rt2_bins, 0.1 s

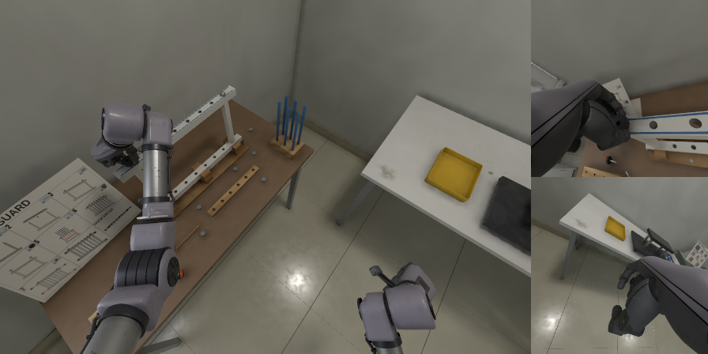R 262 -379 205, 0 0 -100, 42 -91 0, 17, tips 15 24 109, 23 69 110, 5 44 74, -11 40 66, -27 37 60. L 651 344 362, 1 -1 -100, -31 -95 1, 23, tips 15 -27 124, 22 -64 125, 5 -67 125, -12 -40 58, -27 -39 53. Base. Head -6 60. Camera 226 -7 923, 50 -6 -87, -11 -99 0

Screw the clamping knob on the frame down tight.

0 128 128 128 128 128 128 209 128 128 128 128 128 128 128 128 128 128 128 128 128 128 128 127 127 128 129 128 88 231 128 128 128 128 128 128 128 128 128 128 128 128 128 128 128 128 128 128 128 128
